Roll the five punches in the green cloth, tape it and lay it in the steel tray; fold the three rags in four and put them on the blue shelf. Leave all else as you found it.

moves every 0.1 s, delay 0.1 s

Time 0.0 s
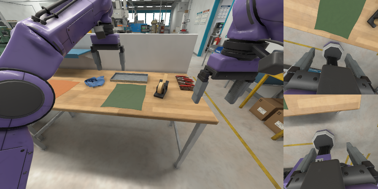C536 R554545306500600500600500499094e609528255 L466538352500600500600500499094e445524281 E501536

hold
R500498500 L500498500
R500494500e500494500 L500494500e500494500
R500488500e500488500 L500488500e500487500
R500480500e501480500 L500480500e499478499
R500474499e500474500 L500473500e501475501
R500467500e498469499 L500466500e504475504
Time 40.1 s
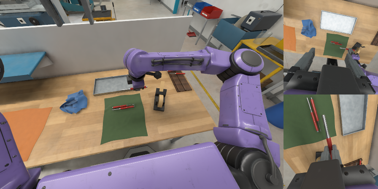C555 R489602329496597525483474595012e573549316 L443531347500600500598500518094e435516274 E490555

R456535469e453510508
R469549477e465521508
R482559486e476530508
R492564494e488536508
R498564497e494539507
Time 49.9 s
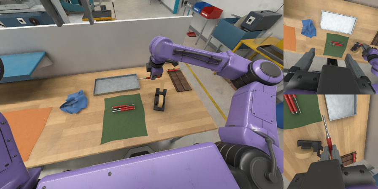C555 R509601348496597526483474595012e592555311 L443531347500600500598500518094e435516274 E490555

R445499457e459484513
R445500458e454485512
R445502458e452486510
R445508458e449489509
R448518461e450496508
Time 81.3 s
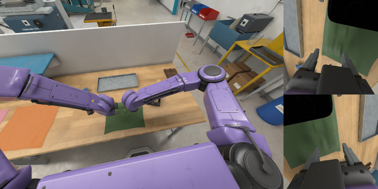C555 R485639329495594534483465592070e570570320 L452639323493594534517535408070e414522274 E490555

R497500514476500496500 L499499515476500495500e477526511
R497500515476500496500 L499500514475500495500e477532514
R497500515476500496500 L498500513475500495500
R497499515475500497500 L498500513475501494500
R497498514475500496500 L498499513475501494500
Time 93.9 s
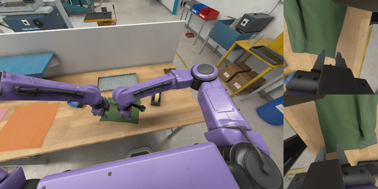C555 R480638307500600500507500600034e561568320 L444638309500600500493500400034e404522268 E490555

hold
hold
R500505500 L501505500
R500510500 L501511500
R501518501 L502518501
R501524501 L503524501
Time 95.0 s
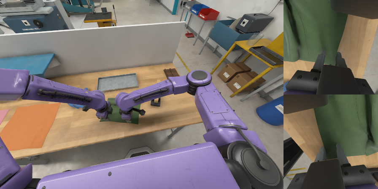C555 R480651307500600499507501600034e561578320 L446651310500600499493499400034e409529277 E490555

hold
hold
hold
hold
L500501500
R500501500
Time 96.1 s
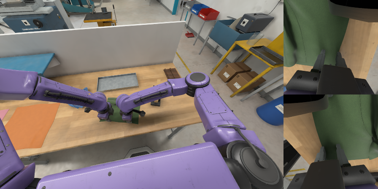C555 R480654307500600500507500600034e561579320 L446654310500600500493500400034e410530279 E490555

L500503500500499500500
hold
R500503500500500500500
hold
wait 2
R500502501500500500497 L500503501500500500497
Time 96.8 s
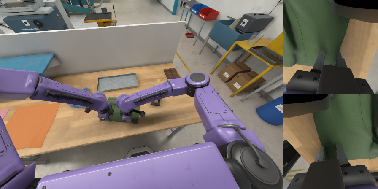C555 R480654308500600500507500600034e560579320 L446654310500600500493500400034e411530279 E490555

R500502503 L500502503
R500502505 L500502505500500500497
R501502507500500500497 L500502507
R501502508 L500502507500500500497
R501502508500500500497 L500502507
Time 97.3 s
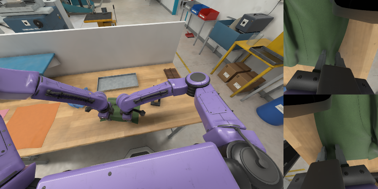C555 R480654309500600500507500600026e561579320 L446654312500600500493500400026e410530280 E490555

R501502507 L500502506500500500497
R500503505500500500497 L500502505
L500502503500500500497
R500502502500500500497
L500502501500500500497
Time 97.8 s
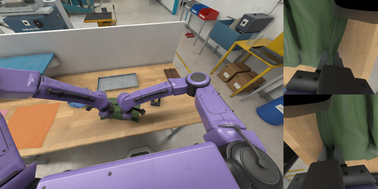C555 R480654310499600500507501600020e561579320 L446654313500600500493500400017e410531280 E490555

R501502502501500500497 L500503501
L499503501500500500497
R501502501500500499497
L499503500500500500497
R500502501500500499497
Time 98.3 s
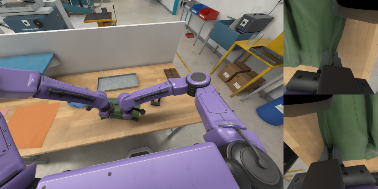C555 R480654310500600500507500600014e561579320 L446654313500600500493500400012e410531280 E490555

L499503500500500500497
R500502501500500500497
L499503500500500500497
R500502501500500500497
L500503500500500500497
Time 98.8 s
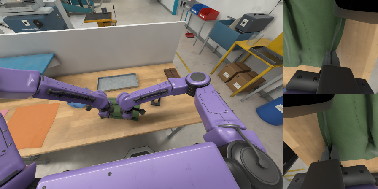C555 R480654310500600500507500600008e561579320 L446654313500600500493500400007e410531280 E490555

hold
hold
R500499502500500500497 L499501500499500500500
R500495504499500500504 L499496501498500500500
R500488507498500500500 L499489504497499500500
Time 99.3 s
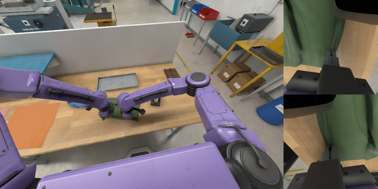C555 R480653311500600499507501600008e561578320 L446653313500600499493499400003e410531280 E490555

R500481509497500500500 L500482506496499500500
R501477511496500500500 L500478509496499500497
R501477514495499500500e506493500 L501476511495499500500
R501478516495498500500 L501477514495498500500e493500496
R501480518495498500500 L501479515495498500504
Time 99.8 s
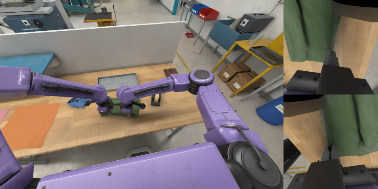C555 R480646315500600494506506600008e563575320 L446646317500600494495494400002e408530278 E490555

R501481519496498500500 L501481516496498500500
R501481520496498500500 L501481517496498500500
R502482521496498500500 L501482518496497500500
R502483522496498500500 L501484519496498500500
R502485524496497500500 L501486521496498500500
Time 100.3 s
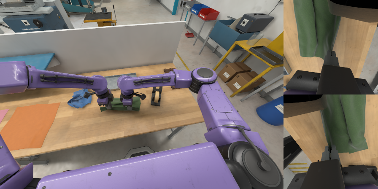C555 R481638323500599488503512599008e564572320 L447638323500599489498489401002e408530278 E490555

R501488525497497500500 L501489522496497500500
R501491526497497500500 L501491522496497500500
R501494526497497500500e495502500 L501493522497497500500
R501496526497497500500e493506500 L500495523497497500500
R501498527497497500500 L500498523497497500500
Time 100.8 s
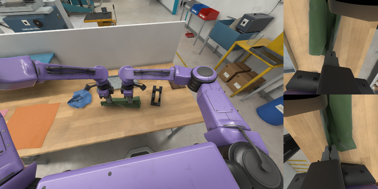C555 R481634334500599483498517599008e562572320 L447635333501599483502483401002e410533281 E490555

R501500527497497500500 L500500524497497500500
R500502528497497500500 L500502523497497500500
R500504527497497500500 L500505524497497500500
R500507527498497500500 L500507523498497500500
R500510525498498500500 L500511523498498500500
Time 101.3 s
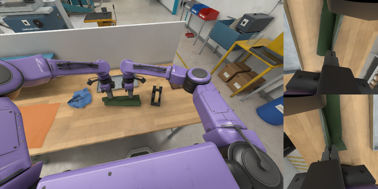C555 R481636343501598479495521598007e557574320 L447636341502598479506479402002e415540287 E490555

R500513524 L499513522
R500516523499499500500 L499515522499499500500
R500517522e484514497 L499517521499499500500
R499518521499499500500 L499518521499499500500
R499518521 L499519520499499500500
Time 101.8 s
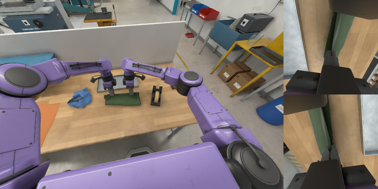C555 R481641352501597477493523597007e550578319 L447642350502597477507477403002e419549293 E490555

R500517518 L499517517
R500514515500500500500 L499514514499499500500
R500509509 L499509509
R500505505
L500501502500500501500
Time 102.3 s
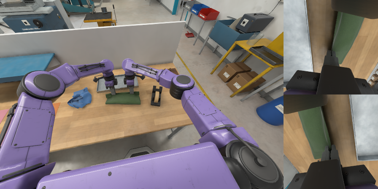C555 R481646358501597476493524597007e544581318 L446647355503597476508475403002e423557295 E490555

L500500501
hold
hold
hold
R500500502500499500500 L500500501501500500500
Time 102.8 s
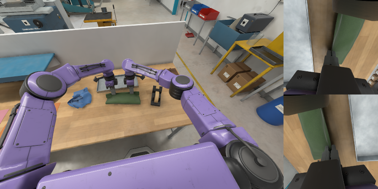C555 R481647358501597477493524597007e544581318 L446647355502597476508476403002e424557296 E490555

R500500504501498500500 L500500502502499500500
R499500507502497500500 L499499504503498500500
R499500509504496500500 L499499505504497501500
R499499510504496500500 L499499506505496501500
R499499510505496500500 L500499506505496501500
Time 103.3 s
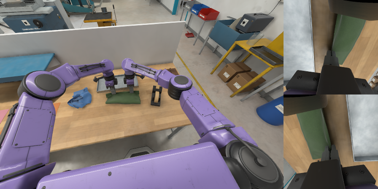C555 R480647361502598480489520597007e542581317 L446647357502598480511480403002e423556295 E490555

R499499511505496500500 L500500506505496501500
R499500511505496500500 L500500506505496501500
R499500509504497501500 L500500505
R499500507503497501500 L500499504503498500500
L500499503
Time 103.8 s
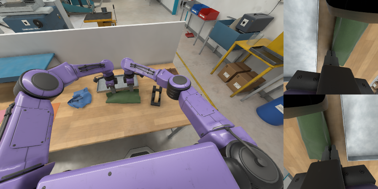C555 R480646364502599485484515598007e540580317 L446647359502599485515485402002e423554295 E490555

hold
hold
hold
hold
hold
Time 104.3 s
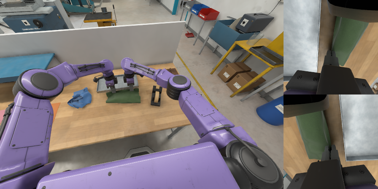C555 R480646365502599486483515598007e540580317 L446646359502599486516486402002e423554295 E490555

R500500500
hold
R500500501501500500510 L500500501501499500514
R499500504504500500508 L499500504504499501500
R498499508507500501500 L498499508507499501500
R497497512510500502500 L498497512509499502500
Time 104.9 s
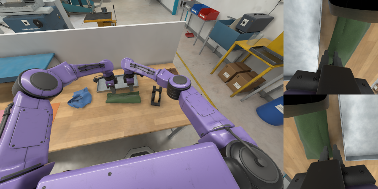C555 R480647366502599489483512598015e541580317 L446646360502599489517489402016e423553295 E490555

R497496514510500502500 L498496513510500502500
R498496513509500502500 L498496512509500501500
R499497510507500501500 L498497510507500501500
Re503502501
hold
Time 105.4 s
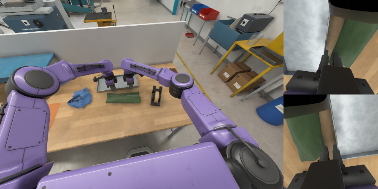C555 R479645370500600500483500599015e543579318 L445645364500600500517500401016e423551294 E490555

hold
hold
R500500500
hold
R500499499500501500540 L500499499500500500540e496501499
R499493497500501500540 L501493497500501500540
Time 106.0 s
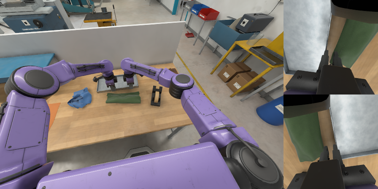C555 R479645370500600500483500599020e543580318 L445645365500600500517500401016e423551294 E490555

R499486493500501500536 L502486494499501500540
R499479484499502500500 L505479487499503500516
R499476474498504500500 L507477479498504500500
R501482464496505500500 L509482471496506500500
R501490458494507500500e521493504 L509490466495506499500
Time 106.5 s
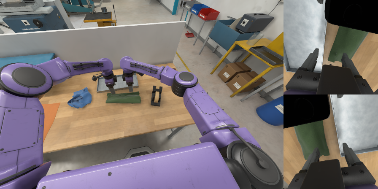C555 R478639365500600499486501599072e549575319 L447640360500600499514499401072e420544291 E490555

R502498454493507499500e522497502 L509498463493507499500
R503502454493508499500e519500502 L508502463493507499500
R502503459494506499500e516498501 L507502468494507500500
R502503468495505499500 L506502474495505500500
R501502479 L504501484
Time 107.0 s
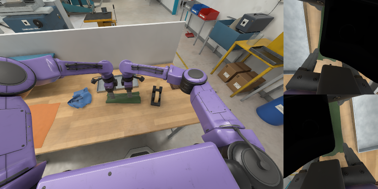C555 R479639349500600492495508600072e556574320 L450639347500600492505492400072e418539288 E490555

hold
L500501497
hold
hold
hold
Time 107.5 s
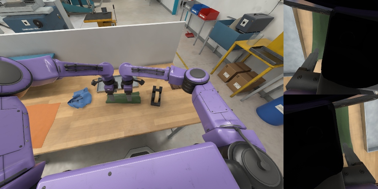C555 R479639345501599490497510599072e556574320 L450639344500599490503490401072e417539287 E490555

R500504500501500500497 L501503500501501500497
R500508500502501501497 L501508500502501500497
R500514500503501501500 L501514500504501499500
R500518500505501501500 L501518500505501499500
R500521500505500500500 L501521500506501499500
